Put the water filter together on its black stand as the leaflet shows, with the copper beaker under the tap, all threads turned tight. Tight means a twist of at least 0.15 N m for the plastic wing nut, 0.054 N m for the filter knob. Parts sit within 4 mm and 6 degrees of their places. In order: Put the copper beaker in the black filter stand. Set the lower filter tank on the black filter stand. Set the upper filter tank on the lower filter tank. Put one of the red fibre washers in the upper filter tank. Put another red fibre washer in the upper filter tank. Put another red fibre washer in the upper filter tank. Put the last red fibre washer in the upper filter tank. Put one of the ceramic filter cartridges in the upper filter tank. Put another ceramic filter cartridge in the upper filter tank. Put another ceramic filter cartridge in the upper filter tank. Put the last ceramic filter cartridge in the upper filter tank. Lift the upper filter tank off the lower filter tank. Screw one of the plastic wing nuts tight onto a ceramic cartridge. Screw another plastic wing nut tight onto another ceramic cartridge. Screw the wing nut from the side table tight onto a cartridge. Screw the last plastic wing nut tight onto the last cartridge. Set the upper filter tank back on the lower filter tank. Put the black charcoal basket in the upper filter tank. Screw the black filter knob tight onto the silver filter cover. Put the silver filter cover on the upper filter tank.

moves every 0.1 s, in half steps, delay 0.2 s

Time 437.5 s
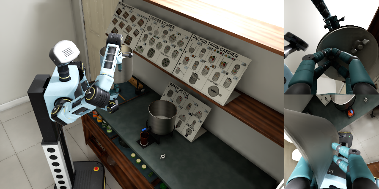C538 R472677532498596529508530405000t518493629i519507631m481508631r481495630e455670457 L461711546499400501584500554000t518507630i519492631m481492630r481507630e405782594

L498504498500382504500
L496504500500426502500
hold
hold
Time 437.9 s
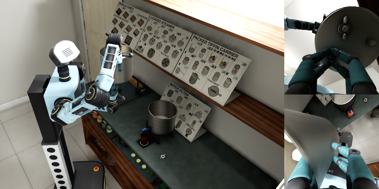C538 R472677532499596529508529405000t518493629i519507631m481508631r481495630e455670457 L462711545500400501524501597000t518507630i519492631m481492630r481507630e397783582

hold
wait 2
L496498500
L496490500500508500500
L496490500500548500500
